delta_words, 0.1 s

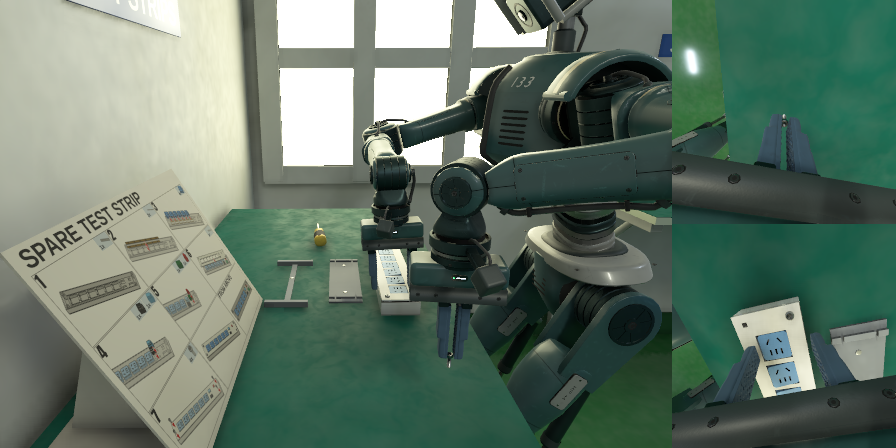R 106 353 768, 5 100 0, -100 5 0, 58. L 144 315 487, 0 100 1, -99 0 13, 8. Base. Camera 402, 0 30 96, 100 0 0

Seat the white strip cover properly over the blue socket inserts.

R away 3 L right 0 close 8 B500500500
